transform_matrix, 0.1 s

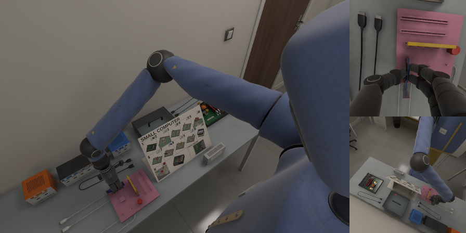R 671 185 69, -7 0 -100, -99 8 7, 2, tips 0 -14 176, 15 12 177, -15 11 178. Base. Camera 135 196 1065, 52 -42 -74, -65 -76 -3
matrix: -0.080 -0.994 -0.070 0.671 -0.997 0.080 -0.003 0.185 0.008 0.069 -0.998 0.069; gripper: 0.002; thumb: 0.000 -0.014 0.176; index: 0.015 0.012 0.177; middle: -0.015 0.011 0.178
base: 0.000 0.000 0.000

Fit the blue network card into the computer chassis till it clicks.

matrix: -0.080 -0.994 -0.070 0.671 -0.997 0.080 -0.002 0.184 0.008 0.069 -0.998 0.085; gripper: 0.000; thumb: 0.000 0.017 0.158; index: 0.015 -0.011 0.166; middle: -0.015 -0.015 0.165
